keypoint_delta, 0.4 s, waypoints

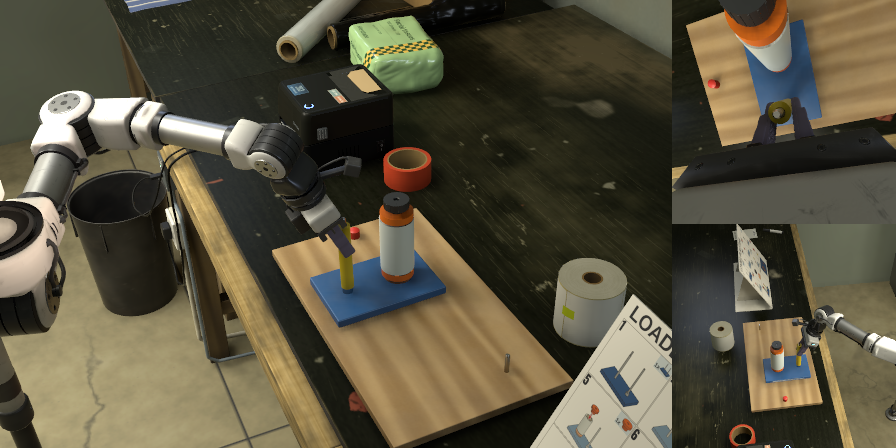R -38 859 1163, 40 90 16, 37 0 -93, 21. Camera 995, -3 57 82, 100 6 0

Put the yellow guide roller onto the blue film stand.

R499500499496500512506500488
